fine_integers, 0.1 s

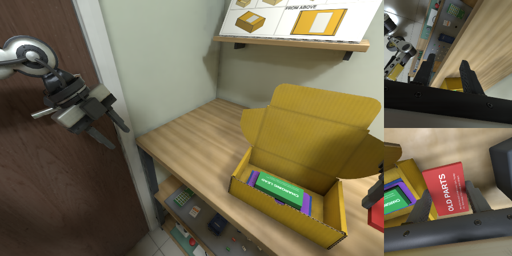R 279 -384 898, 0 -1 -100, -70 -71 0, 58. L 443 192 958, 15 -38 -91, 83 -46 32, 44. Base. Head 0 34. Camera 129 0 1196, 83 0 -56, 0 -100 0
27869,-38368,89801,29025,-11839,57,5818,44287,19186,95847,23779,13283,-840,4426,0,0,0,-6,5940

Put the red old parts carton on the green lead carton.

27973,-37068,90501,27228,-15525,43,5339,44289,19189,95850,23776,13272,-834,4458,-1,1,-4,1,5942
